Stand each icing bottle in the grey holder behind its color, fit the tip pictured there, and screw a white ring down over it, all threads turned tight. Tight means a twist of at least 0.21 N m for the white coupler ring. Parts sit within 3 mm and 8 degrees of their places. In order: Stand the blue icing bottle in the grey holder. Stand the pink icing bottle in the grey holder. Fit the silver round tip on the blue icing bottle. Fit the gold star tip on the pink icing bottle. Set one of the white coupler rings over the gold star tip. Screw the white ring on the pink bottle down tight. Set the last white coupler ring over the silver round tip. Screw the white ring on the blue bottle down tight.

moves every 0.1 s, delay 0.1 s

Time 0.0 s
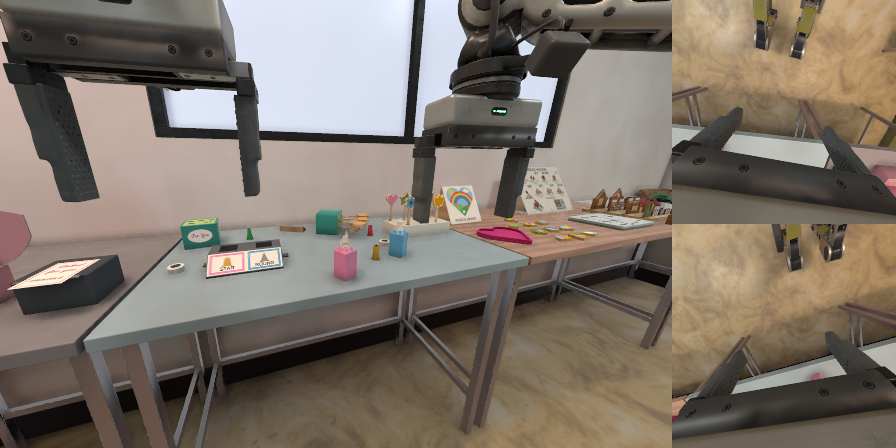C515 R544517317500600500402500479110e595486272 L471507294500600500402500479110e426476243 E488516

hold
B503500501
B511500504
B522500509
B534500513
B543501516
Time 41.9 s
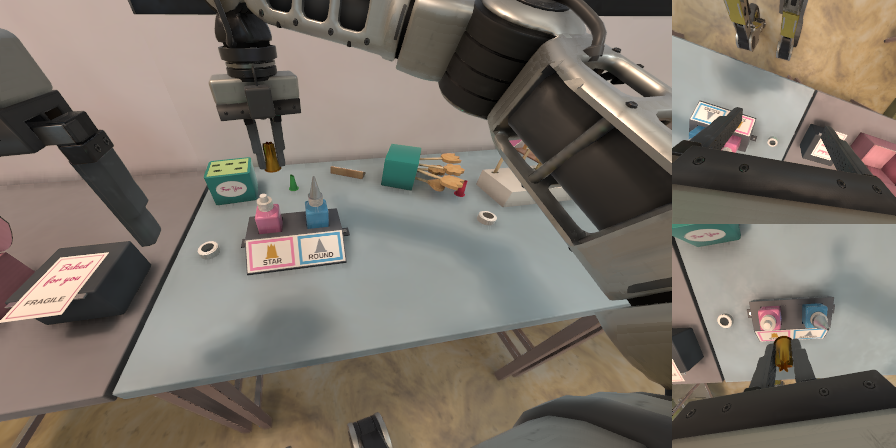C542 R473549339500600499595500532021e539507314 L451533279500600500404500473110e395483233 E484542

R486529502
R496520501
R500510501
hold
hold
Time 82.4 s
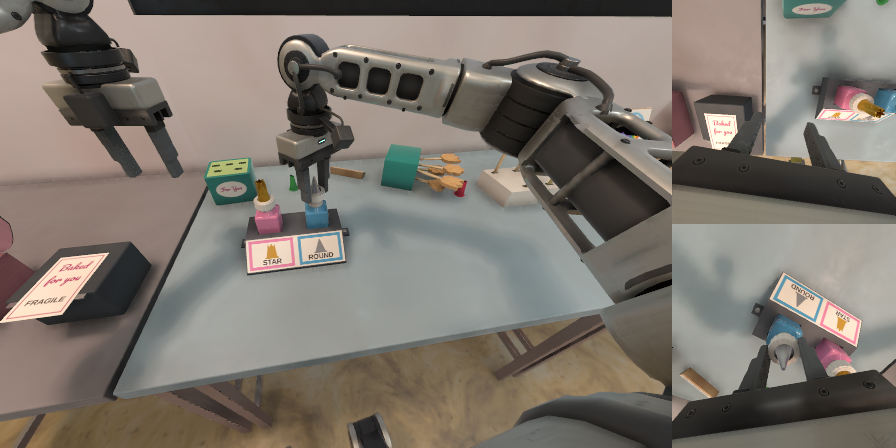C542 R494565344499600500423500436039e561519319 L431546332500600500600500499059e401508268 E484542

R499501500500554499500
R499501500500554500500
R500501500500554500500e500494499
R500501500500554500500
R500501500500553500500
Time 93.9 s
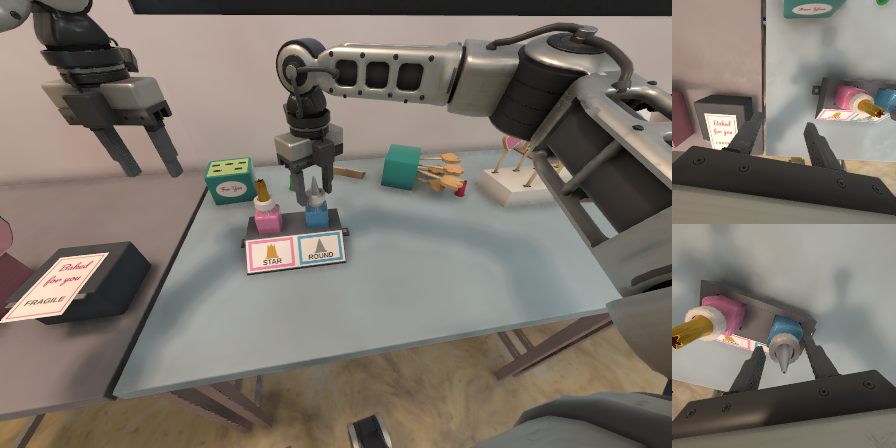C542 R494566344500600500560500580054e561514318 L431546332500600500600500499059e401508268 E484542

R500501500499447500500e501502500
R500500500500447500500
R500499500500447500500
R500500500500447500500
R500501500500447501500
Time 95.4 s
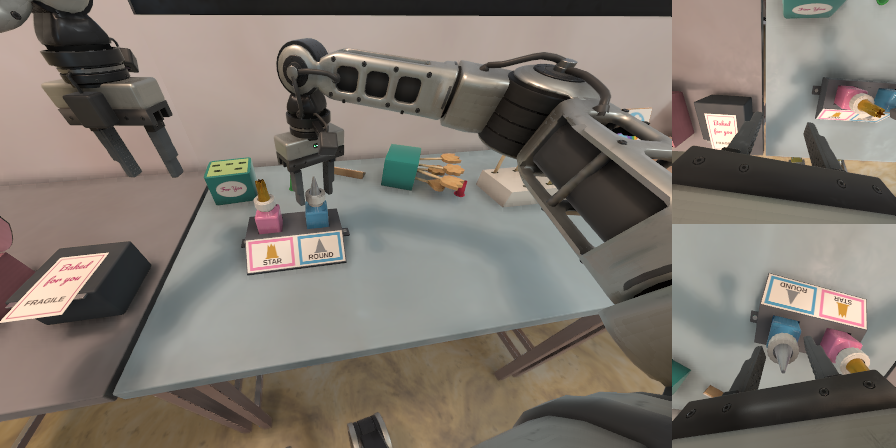C542 R494566344500600501430500428040e561520319 L431546332500600500600500499059e401508268 E484542

R500501500499490500500
R500501500499519500500
R500501499500542500493
R500501500500552500504
R500501500500553500500e500494499
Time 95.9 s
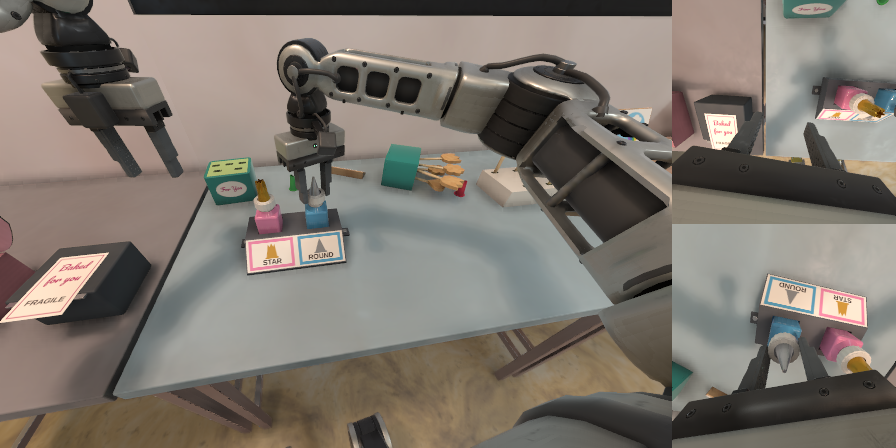C542 R494566344500600500407500462040e561520319 L431546332500600500600500499059e401508268 E484542

R500501500500553500500
R500501500500553500500
R500501500500554500500
R500501500500554500500
R500501500500553500500
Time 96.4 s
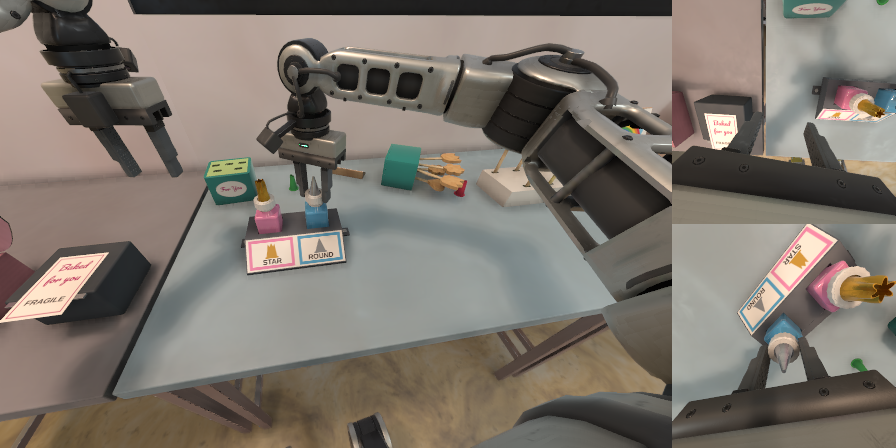C542 R494566344500600500419500559040e561517319 L431546332500600500600500499059e401508268 E484542

R499501500500553500500
R499501500500553500500
R499501500500553500500e499493499
R500501500500554500500
R500501500500554500500
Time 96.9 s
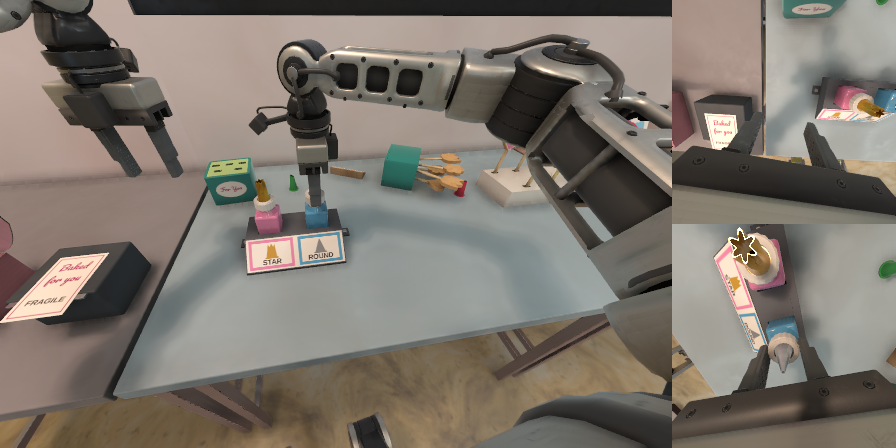C542 R494567344500600500508500600040e561515319 L431546332500600500600500499059e401508268 E484542

R500501500500553500500
R499501500500553500500
R499501500500553500500
R499501500500553500500
R500501500500554500500e499493498
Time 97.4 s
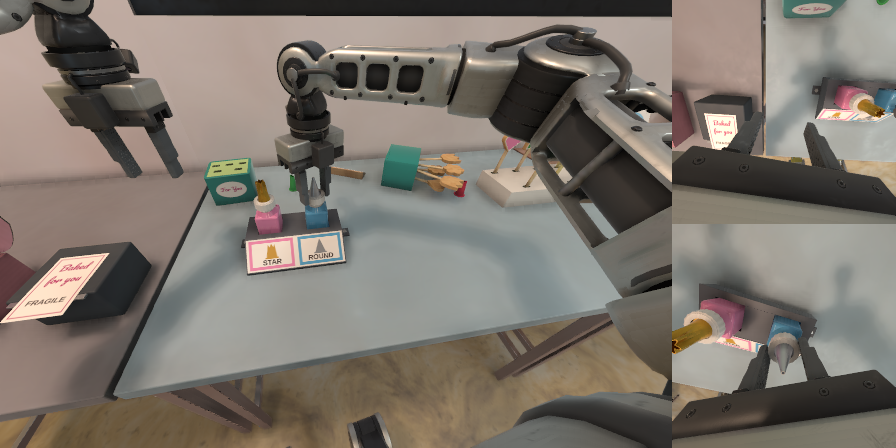C542 R494567344500600500589500546040e561513318 L431546332500600500600500499059e401508268 E484542

R500501501500554500500
R500501501500553500500
R500501500500553500500
R500501500500553500500
R500501500500554500500
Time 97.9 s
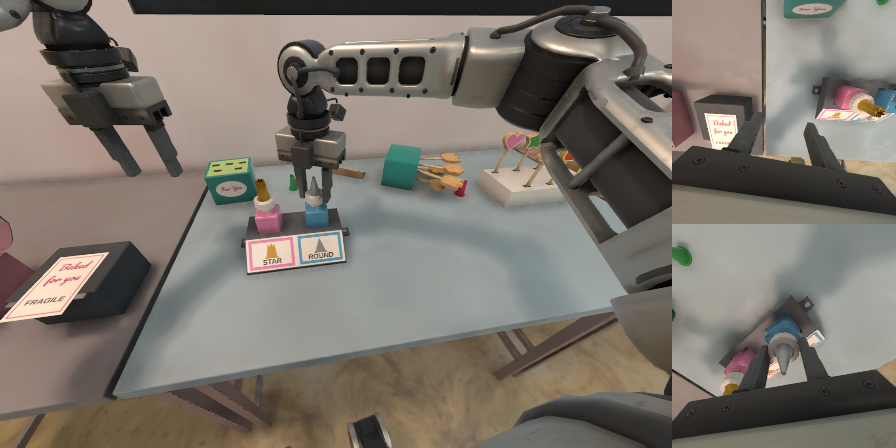C542 R494566344500600500586500449040e561509317 L431546332500600500600500499059e401508268 E484542

R500501501500554500500
R500501501500553500500e498490497
R500501500500553500500
R500501500500550500500
R500500500500531500500
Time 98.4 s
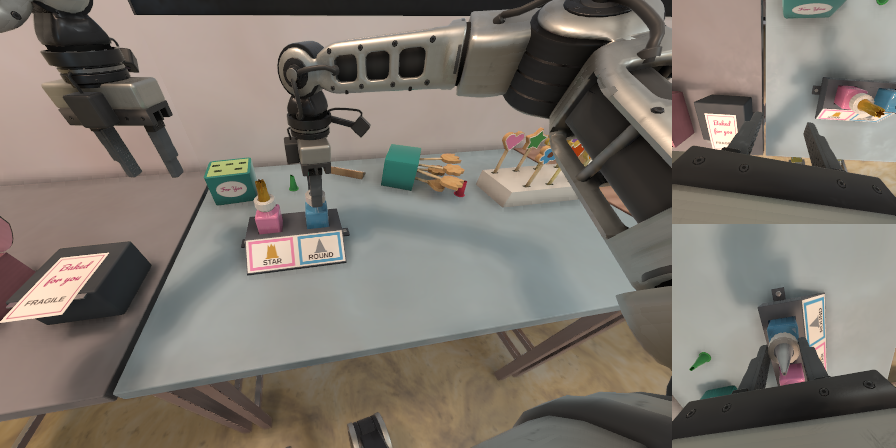C542 R494567344500600500503500400040e560505316 L431546332500600500600500499059e401508268 E484542

hold
hold
R500500500500500500500
R500500500500500500515
hold
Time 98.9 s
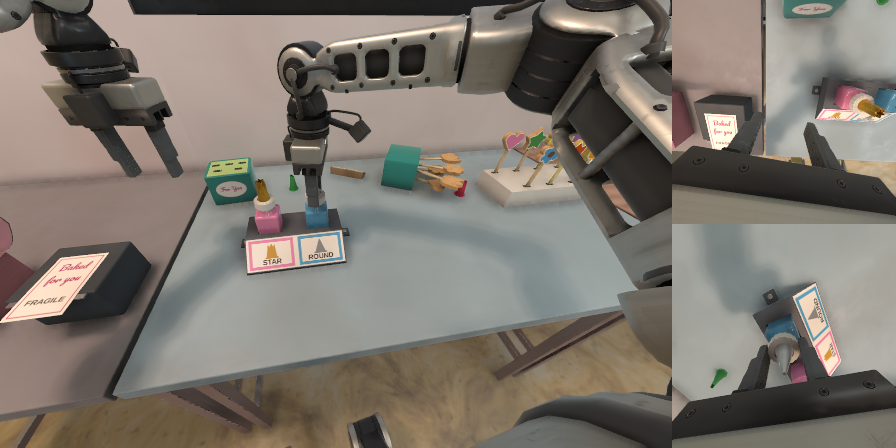C542 R494567344500600500494500400053e560505316 L431546332500600500600500499059e401508268 E484542

hold
hold
R500500500500497500500
R500500500500478500500
R500500500500458500500
R500500500500449500500
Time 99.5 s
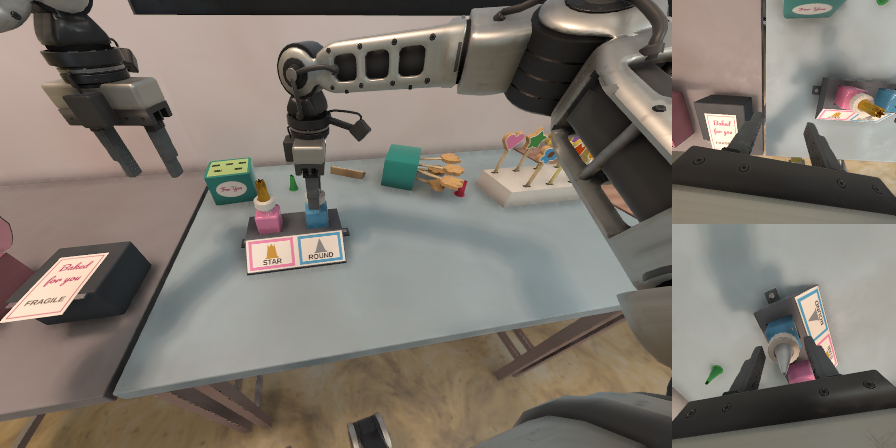C542 R494567344500600500517500401055e560506316 L431546332500600500600500499059e401508268 E484542

R500500500500448500500
R500500500500448500500
R500500500500447500500
R500500500500447500500
R500500500500448500500
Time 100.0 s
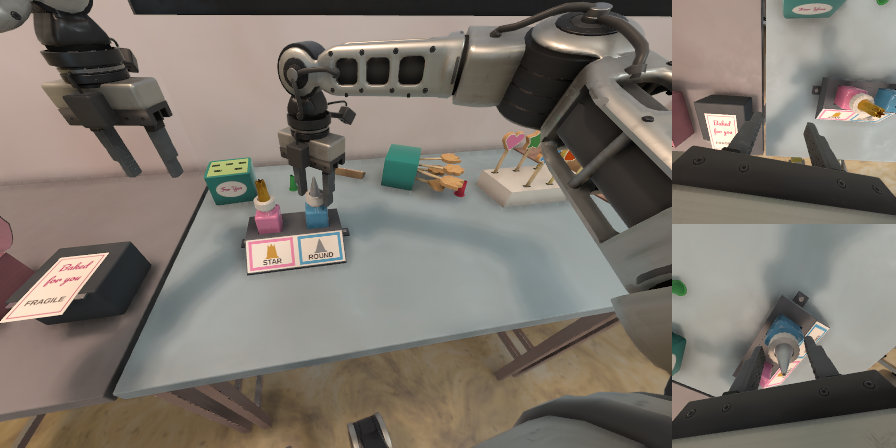C542 R494567344500600500592500461055e561511317 L431546332500600500600500499059e401508268 E484542

R500500500500448500500
R500500500500448500500
R500500500500448500500e499502501
R500500500500448500500
R500500500500447500500
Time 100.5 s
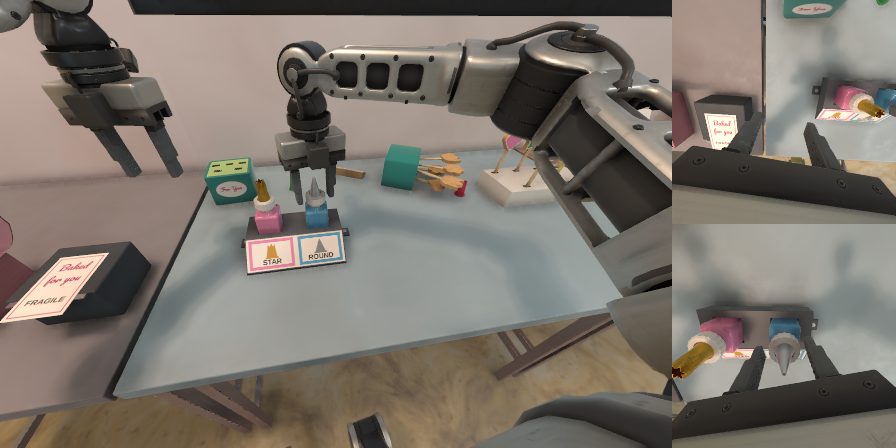C542 R494567344500600500583500556055e561513318 L431546332500600500600500499059e401508268 E484542

R500500500500447500500
R500500500500448500500
R500500500500448500500
R500500500500448500500
R500500500499447500500
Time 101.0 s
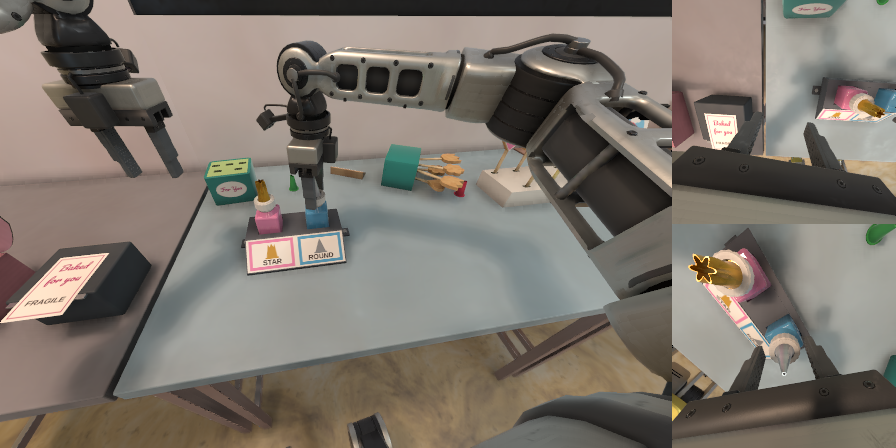C542 R494567344500600500497500600055e561516319 L431546332500600500600500499059e401508268 E484542

R500500500499447500500
R500500500500451500478
R500500500500468500500
R500501500500490500500
R500501500500518500500e500495499
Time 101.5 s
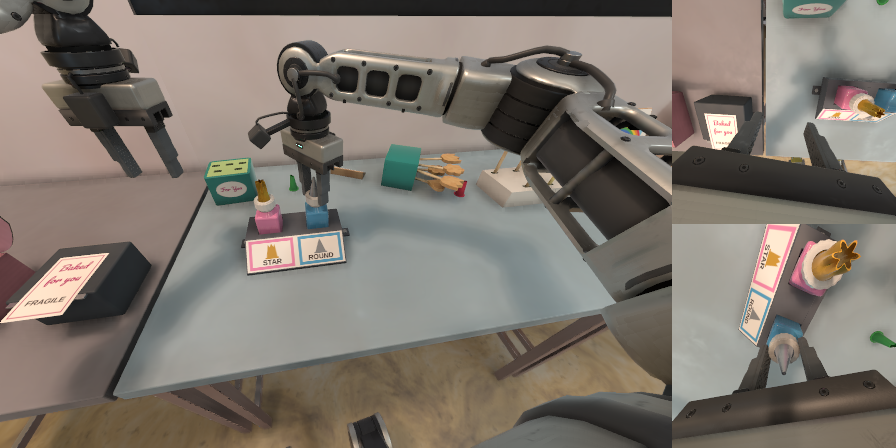C542 R494567344500600500427500569039e561518319 L431546332500600500600500499059e401508268 E484542

R500501500500541500500
R500501500500551500493
R500501500500553500500
R500501500500553500500
R500501500500553500500
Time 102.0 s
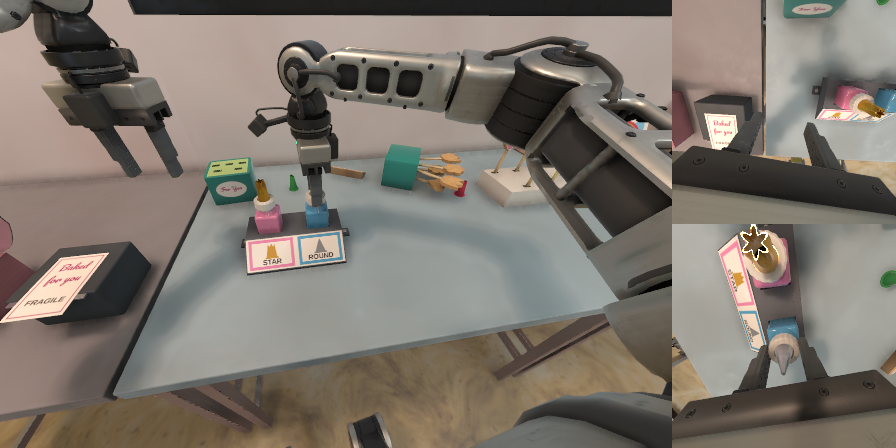C542 R494567344500600500489500599039e561516319 L431546332500600500600500499059e401508268 E484542

R500501500500552500500
R500501500500552500500
R499501499500553500500e499492498
R499501499500553500500
R500501500500552500500
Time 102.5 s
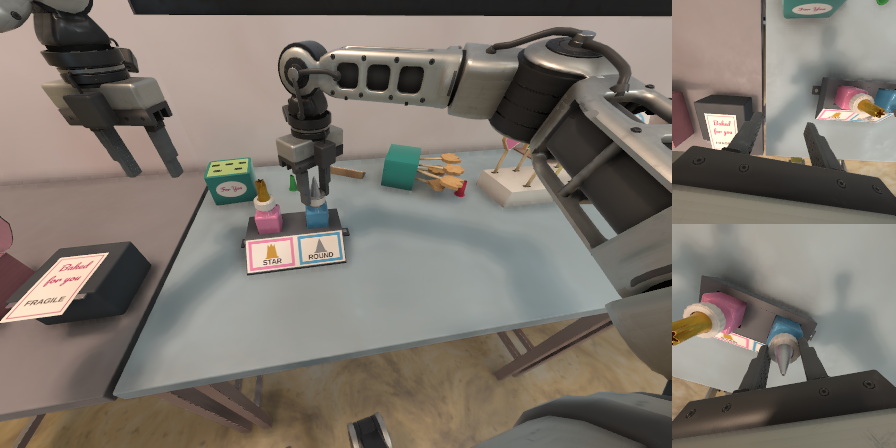C542 R494567344500600500584500554039e561512318 L431546332500600500600500499059e401508268 E484542

R500501500500552500500
R500501499500553500500
R499501500500554500500
R499500500500554500500
R499500500500550500492
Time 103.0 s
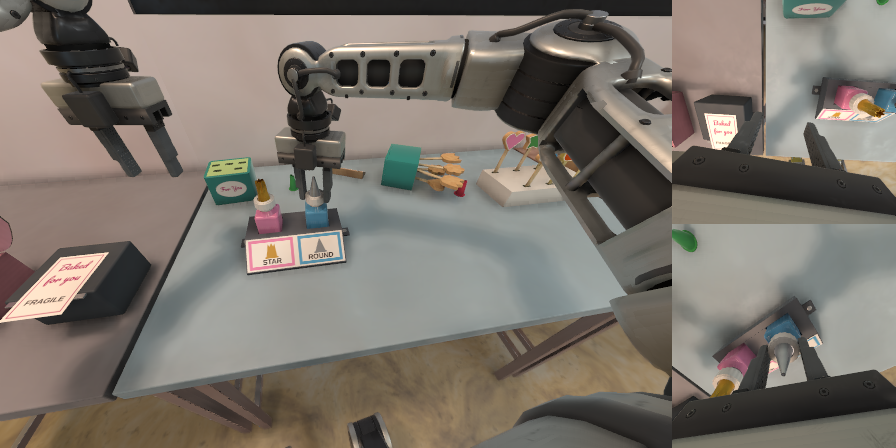C542 R494567344500600500592500460040e561510317 L431546332500600500600500499059e401508268 E484542

R500500500500532500500
R500500500500512500500
hold
hold
R500500501500502500504
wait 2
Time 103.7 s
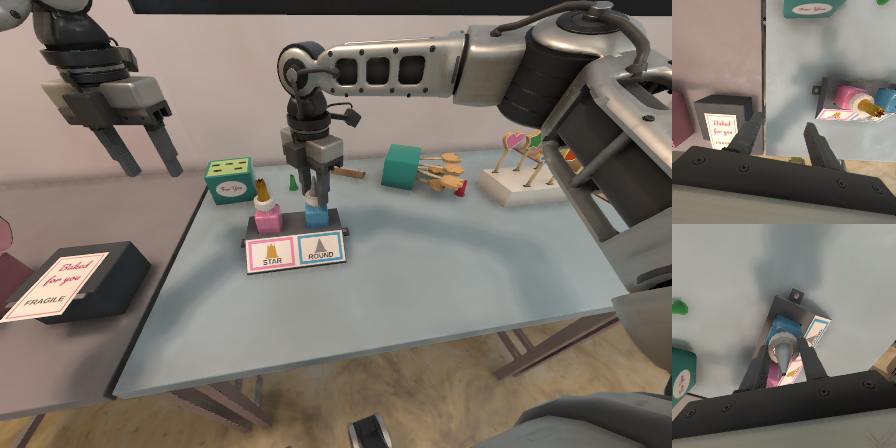C542 R494567344500600500571500429039e561509317 L431546332500600500600500499059e401508268 E484542

R500500501500501500520
hold
hold
hold
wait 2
R500493499
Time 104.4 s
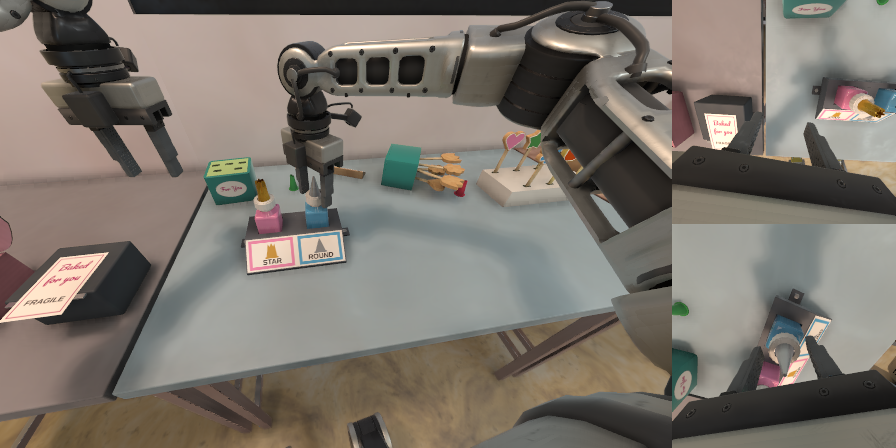C542 R494567344500600500570500429059e560509317 L431546332500600500600500499059e401508268 E484542

R500483499
R500469500
R504459500
R518458497e514479491
R534465495500500500540
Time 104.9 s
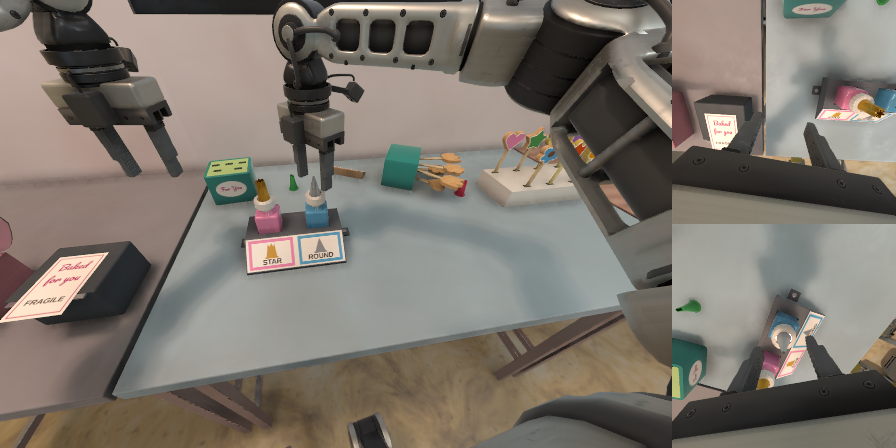C542 R494554344500600500570500429059e561504315 L431546332500600500600500499059e401508268 E484542

R546477493500500500540
R551486492499500500534
R551492493
R547497493
R534499495
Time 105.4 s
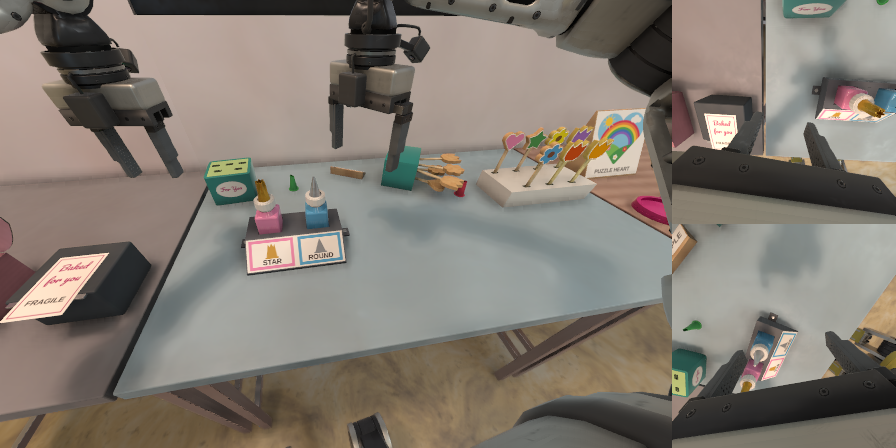C542 R521542339499600500570500429110e587501307 L431546332500600500600500499059e401508268 E484542

R521500497
R509500498
hold
R500500500
hold
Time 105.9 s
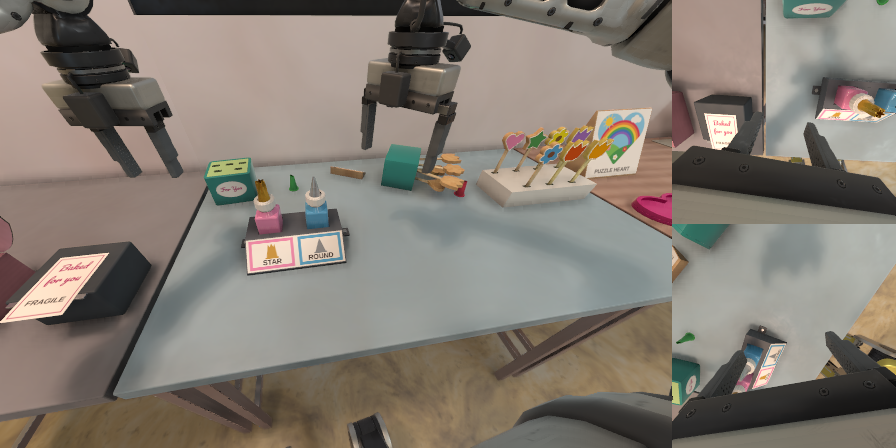C542 R529542338500600500570500429110e591502305 L431546332500600500600500499059e401508268 E484542

hold
R500500500
hold
hold
hold
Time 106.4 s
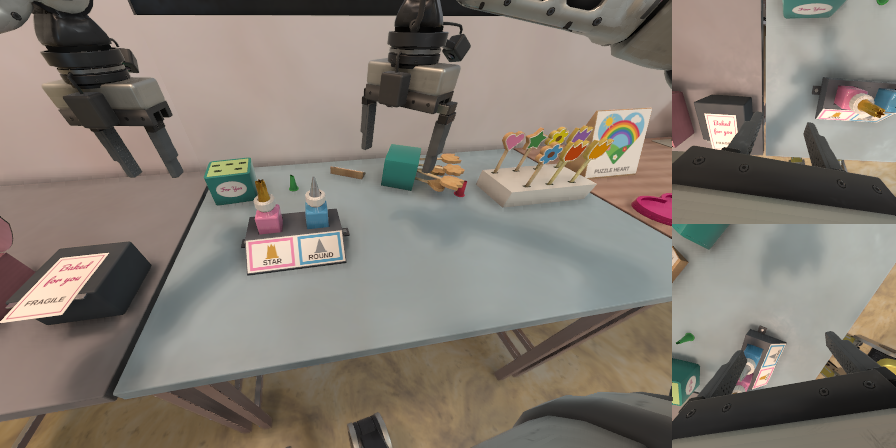C542 R529542338500600500570500429110e591502305 L431546332500600500600500499059e401508268 E484542

hold
hold
hold
hold
hold
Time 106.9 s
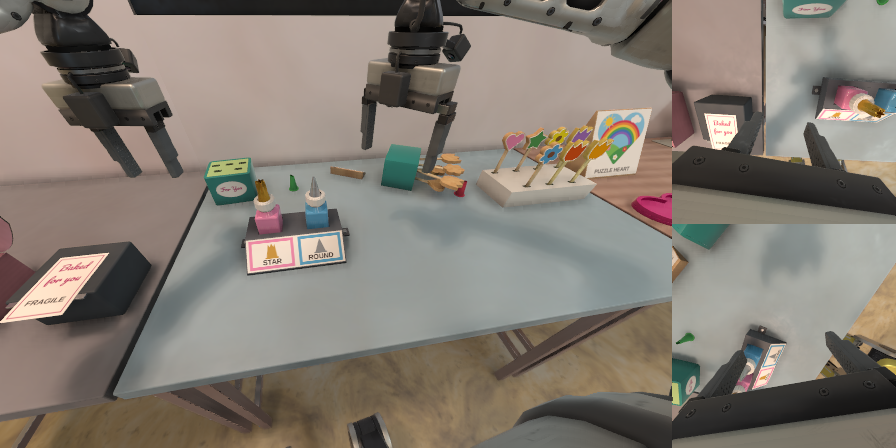C542 R529542338500600500570500429110e591502305 L431546332500600500600500499059e401508268 E484542

done
